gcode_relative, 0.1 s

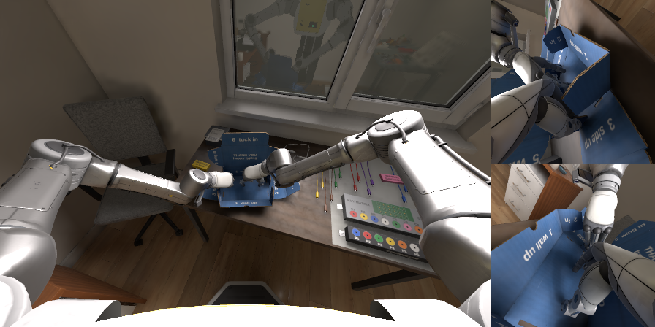R 594 -28 18, 15 0 -99, 5 100 1, 41, tips 12 11 134, 16 88 135, 7 47 75, -11 45 66. L 604 105 35, 62 15 -77, -12 99 10, 0, tips 17 -41 134, 18 -54 135, 7 -49 68, -11 -46 60. Base. Head 0 49. Camera 130 1 706, 66 0 -75, 0 -100 0

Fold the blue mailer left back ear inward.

T1 G91 G1 X0.0 Y0.0 Z0.0 A0.0 B0.0 C0.0 S33.4
T1 M100 (thumb) 0.0 1.5 0.1
T1 M100 (index) 0.0 -1.5 -0.1
T1 M100 (ring) -0.5 0.9 -1.6
